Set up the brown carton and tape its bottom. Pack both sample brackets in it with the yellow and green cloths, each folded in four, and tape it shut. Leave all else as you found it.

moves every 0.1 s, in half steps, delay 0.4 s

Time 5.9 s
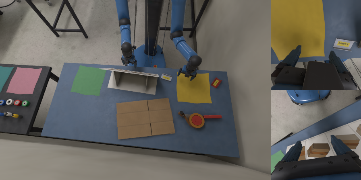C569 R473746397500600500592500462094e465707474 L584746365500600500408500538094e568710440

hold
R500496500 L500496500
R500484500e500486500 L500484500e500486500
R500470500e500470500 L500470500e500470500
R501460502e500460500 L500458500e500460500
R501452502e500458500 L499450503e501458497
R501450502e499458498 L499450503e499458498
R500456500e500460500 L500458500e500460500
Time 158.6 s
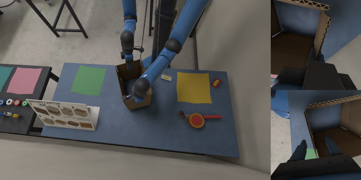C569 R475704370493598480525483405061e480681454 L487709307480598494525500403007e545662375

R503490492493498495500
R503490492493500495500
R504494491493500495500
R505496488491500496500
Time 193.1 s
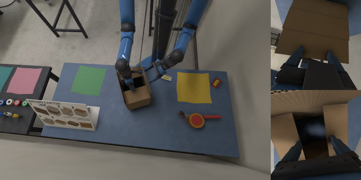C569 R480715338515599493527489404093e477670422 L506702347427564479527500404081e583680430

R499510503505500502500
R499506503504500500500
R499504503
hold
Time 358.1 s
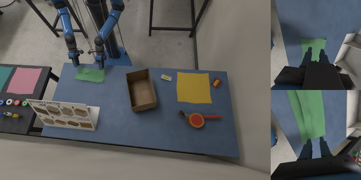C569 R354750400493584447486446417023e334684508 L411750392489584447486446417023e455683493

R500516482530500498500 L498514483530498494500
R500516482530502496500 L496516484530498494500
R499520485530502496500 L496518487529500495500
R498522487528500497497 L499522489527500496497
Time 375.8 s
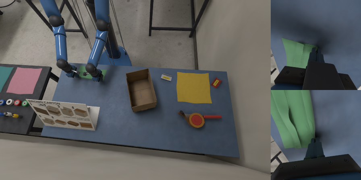C569 R351764382501600504481504402003e343676455 L407764371501600505481505402005e432677439

R504462525 L504462525
R505464529 L504464527
R506466530 L505466529
R504470531 L504468531
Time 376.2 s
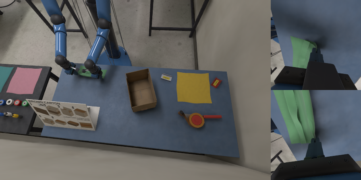C569 R352755386500600504481504402002e343679461 L407756375501600505482505402003e434679445

R505472533 L505472533
R505476533 L505476533
R505480533 L505480533
R504484531 L504484531
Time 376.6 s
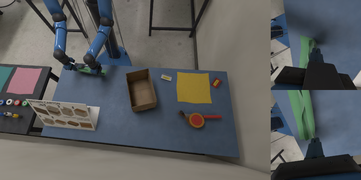C569 R353747392500600504481504402002e342681469 L409747381501600505481505402003e436682453

R504486525 L504486525
R503490519 L503490519
R502494513 L501494511
L501498506
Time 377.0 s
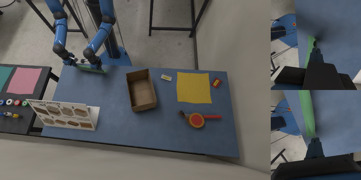C569 R355742399500600504481504402002e342683476 L410742388501600505482505402003e439683460

hold
hold
hold
hold
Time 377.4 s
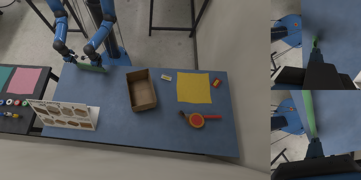C569 R355739403500600504481504402002e341684480 L411739392501600505482505402003e440684464

hold
R500502496 L500502496
R497504490502500499500 L499504489
R496506482 L497508481502500499500
R494512474504500498500 L497510472
R493516468504500500500 L496514466502502499500
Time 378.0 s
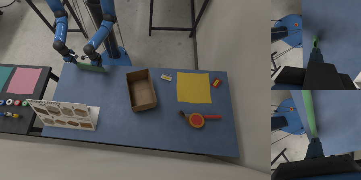C569 R355739404500600504481504402002e341684480 L411739393501600505482505402003e440684464

R492520466504500500500 L495520464504502500500
R494524465504500498500 L495524464506500499500
R494526465505500497500 L496526466
R494530470506500499500 L497528468504500498500
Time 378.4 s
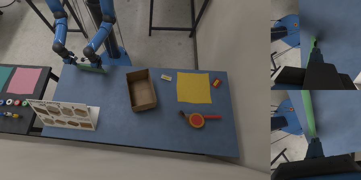C569 R355741401501600505481505402002e342683475 L410741390501600506482506402003e439683460

R493532472504500500500 L496532470506500499500
R494532474504500500500 L497532472506500499500
R495534476506500499500 L497534477506500499500
R496534479506500499500 L499534480506500499500
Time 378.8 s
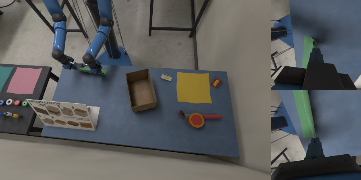C569 R353746392502599510481510402002e342680465 L409746381502600509481509402003e436681450

R496532484504500500500 L498532483504500498500
R496530487503500501500 L498530487504500498500
R497528490503500501500 L500528491
R499524494 L501524493502500499500
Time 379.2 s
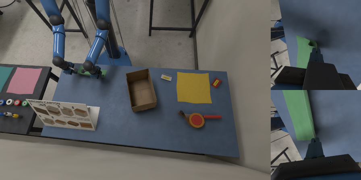C569 R351754386503599515481515403002e342676455 L408754375503599514481515403003e432677439

R498518496502500499500 L500518496
R498514496 L501512497
R499508498 L501508497
hold
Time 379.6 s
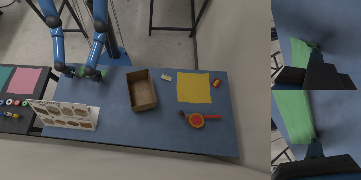C569 R351760383503598518481518403002e343671445 L407760372504598517481518403003e429672431

hold
hold
R498502501501500502510 L501502502502500499510
R497502499501500502519 L503502501502500499519
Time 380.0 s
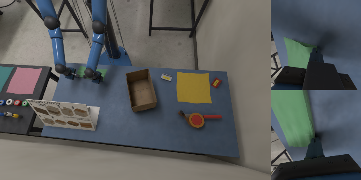C569 R351764382504598519481519404002e343668441 L407764371504598518481519404003e428669427

R499502498 L502500499500500500500
R500500496496500502526 L501498497498500501519
R499496489492500502500 L498496492495500503500
R497492486492500502512 L498492487492500502504
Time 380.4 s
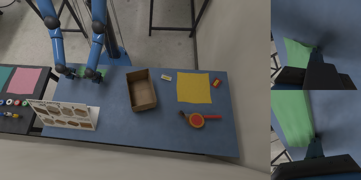C569 R351764382504598519481519404002e343668441 L407765371504598518481519404003e428669426

R496488484490500503500 L496486484487500502500
R496484484486500503506 L496482482486500503506
R498476487485500501500 L498478487486500503500
R498466492486500503509 L500468491486500503509
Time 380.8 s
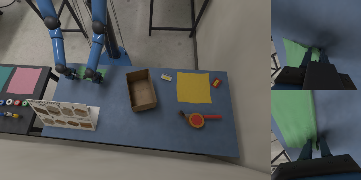C569 R350765381503599516481517403028e343668441 L407765370503599517481517403028e428669427

R498458501484500504500 L502460499486500503500
R500454509484500504509 L504454507485500501509
R501454515486500503500 L504452513485500501500
R501454515487500502503 L504454516487500502504
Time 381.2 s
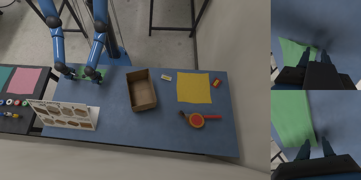C569 R349762377501600508481508402038e343672447 L406761366501600508481508402038e430673433

R499466512491500500500 L504466512490500503500
R501478506494500501500 L503478505
R501490502 L501490502498500501500
hold
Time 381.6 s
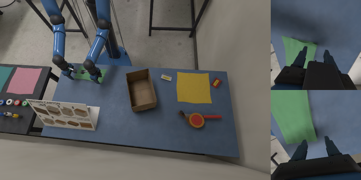C569 R349751378498600495481495402056e342678460 L407751367499600495481495402056e434679444

hold
hold
R500498500500498500500 L507494501499504498500
R501498502500494500503 L514488502499508498500
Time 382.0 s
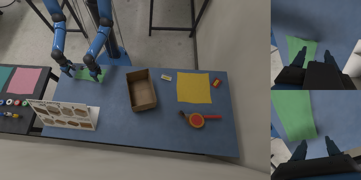C569 R349745380497599489481489402059e342680466 L408745369498600490481490402060e436681450

R504498503502492499500 L525482501498514496500
R505498502502490499500 L534476501499522494500
R507496501502486499500 L543468501499528494500
R508494503502484499505 L550462502497532495503
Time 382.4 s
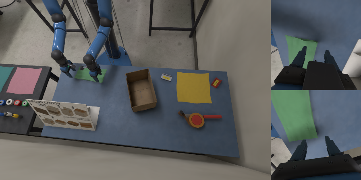C569 R349745380497599490482490402059e342680465 L408745369498599490480490403060e436681450

R508494503502482499500 L552460501497532495500
R506496504503482501500 L552462501498532492500
R508496503503482501500 L550462502498532492500
R513498503502480499503 L549464504498532492500
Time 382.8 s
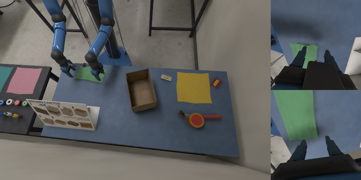C569 R350745380499600491490491401062e342680465 L416739369500599489464490407060e438682452

R518502504502476499500 L548468507498532492500
R521504507503472501500 L547470508500530491500
R524504508503470501500 L545472509501528493500
R527506509500468500500 L543472510501528493500
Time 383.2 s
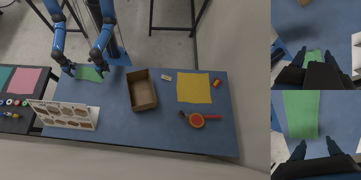C569 R352744381500600492502492400064e342680465 L426732368501599487444490418063e441682454

R529506508500466500500 L544474512500528491500
R529508508503466501504 L544474512500528491503
R528508506503466501500 L544474512501528493500
R528508506503466501500 L542476512501528493500
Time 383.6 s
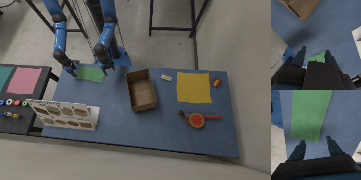C569 R356745382501600494521494402067e343680464 L436724370504599485425493434063e443683456

R526508507501468502500 L542478512500528491500
R524510508501468502500 L543478514500528491504
R523512506503466501500 L540480518502528490500
R521512503502466499500 L539482521504528489500
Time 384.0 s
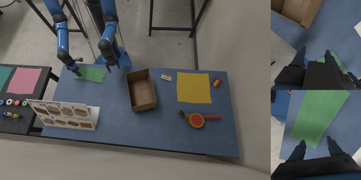C569 R363747384502600496549496413068e345680464 L448718372506599484411498454063e445683458

R521512503500466500500 L539484521504528491500
R520514504501466502500 L539486521503528492500
R520514504501468502500 L539486521502530490500
R520514504501468502500 L540486522504530489500
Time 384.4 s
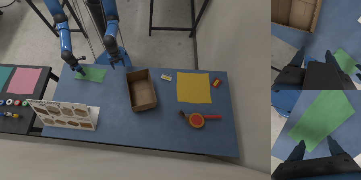C569 R369749385502600498570498429071e347679462 L457713375509598482403504475067e446684460

R517514503501470502500 L540486522504528489500
R516514501501472502500 L538488523504528491503
R513514500500478500500 L536488527506530490500
R510514502500484500500 L535490529505532488500
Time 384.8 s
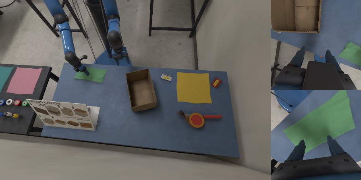C569 R374752385501600499586498449071e349678461 L466710379512598482401511497067e447684463

R505512502500490500500 L535492529505530488500
R504510500500492500500 L533494530506530490500
R504512500500492500500 L533494530508532489500
R503512501500494500500 L533496530508530489500
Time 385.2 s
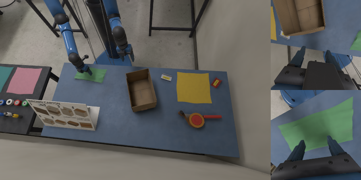C569 R377755386500600500594500467071e351677459 L474707384514597482403518517067e448684465

R502510499500496500500 L530496528506526490500
R502508499500496500500 L525496523505524493500
R503506501500496500500 L518496518504518494500
R501504502 L510496511503510496500
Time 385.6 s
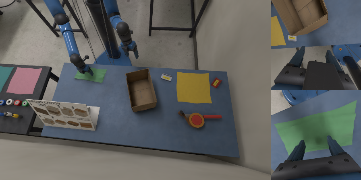C569 R378758386500600500597500475071e352676457 L482706390518597482412524541070e447685469

R500502500 L504498504
hold
hold
hold
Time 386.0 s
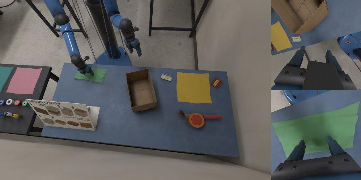C569 R379760386500600501598500479071e353676456 L489705396521596482425528560070e447685471

R500502500
R500508500
R500514500
R500516500498498501500
